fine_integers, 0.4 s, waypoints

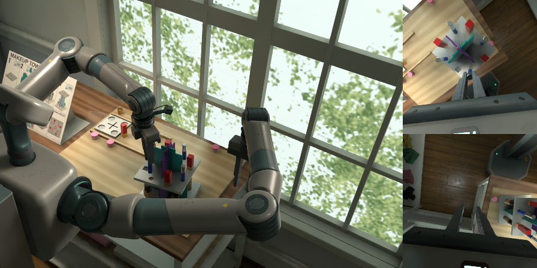R 492 -482 278, -10 -1 -100, 0 100 -1, 36. L 440 -145 265, 8 -4 -100, -50 -87 -1, 15. Base. Camera -517 -852 1372, 68 36 -64, 50 -86 5
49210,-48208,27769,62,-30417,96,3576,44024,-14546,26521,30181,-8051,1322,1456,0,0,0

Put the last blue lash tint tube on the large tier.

49228,-48182,27802,61,-30418,97,3577,43926,-14995,24285,30097,-8200,1215,907,-5,-77,-5
